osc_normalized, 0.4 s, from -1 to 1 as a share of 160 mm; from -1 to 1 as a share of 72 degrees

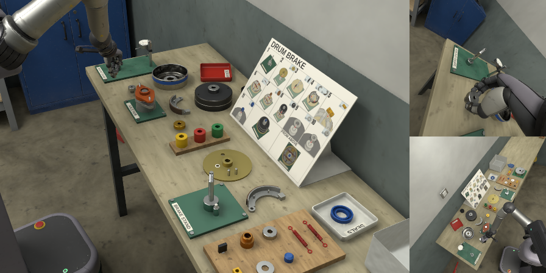R 441 5 98, 0 1 -100, 74 67 0, 20, tips 13 22 104, 20 55 105, 6 55 106, -8 37 47. Base. Camera -157 -1414 898, 47 66 -59, 82 -58 0

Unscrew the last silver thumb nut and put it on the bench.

[0.000, 0.004, -0.308, 0.002, -0.003, -0.208, 0.86, 0.000, 0.000, 0.000, 0.000, 0.000, 0.000, 0.000, 0.000, 0.000, 0.000, 0.000, 0.000, 0.000, 0.000, 0.000]
